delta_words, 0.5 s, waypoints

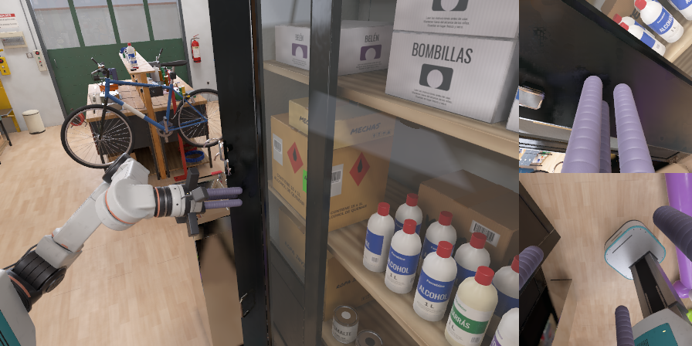R -346 565 90, 0 100 0, -36 0 -93, 116. L -73 402 662, 86 24 45, 19 67 -72, 16. Camera 1889, -2 46 89, 100 5 0

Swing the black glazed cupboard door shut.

R away 1 L right 76 away 81 tipaway 3 ccw 1 tipright 1
